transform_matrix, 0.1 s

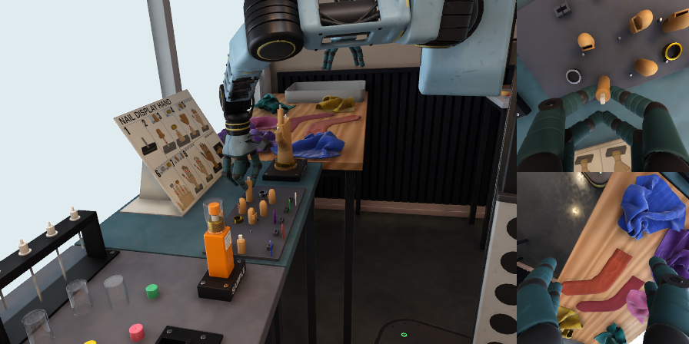R 462 -402 1118, 0 0 -100, 67 74 0, 112, tips 19 -66 131, 19 66 131, -19 66 131, -19 -66 131. L 502 232 897, 0 0 -100, 12 99 0, 10, tips 18 13 129, 19 -13 130, -19 -5 127, -19 5 127. Base. Camera -27 976 1275, 51 -78 -36, -85 -52 -7
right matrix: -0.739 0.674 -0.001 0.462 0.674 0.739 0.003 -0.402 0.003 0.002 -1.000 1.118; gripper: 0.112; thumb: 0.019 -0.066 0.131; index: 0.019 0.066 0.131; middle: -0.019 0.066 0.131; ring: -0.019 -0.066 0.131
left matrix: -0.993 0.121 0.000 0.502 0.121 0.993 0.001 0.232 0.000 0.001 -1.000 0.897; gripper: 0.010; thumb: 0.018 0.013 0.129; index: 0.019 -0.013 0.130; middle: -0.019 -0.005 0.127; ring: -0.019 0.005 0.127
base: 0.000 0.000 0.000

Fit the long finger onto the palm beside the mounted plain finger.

right matrix: -0.739 0.673 0.000 0.462 0.673 0.739 0.004 -0.402 0.003 0.003 -1.000 1.118
left matrix: -0.991 0.134 -0.001 0.503 0.134 0.991 0.001 0.229 0.001 0.001 -1.000 0.914; gripper: 0.000; thumb: 0.018 -0.015 0.113; index: 0.019 0.029 0.097; middle: -0.019 0.029 0.098; ring: -0.019 -0.029 0.098
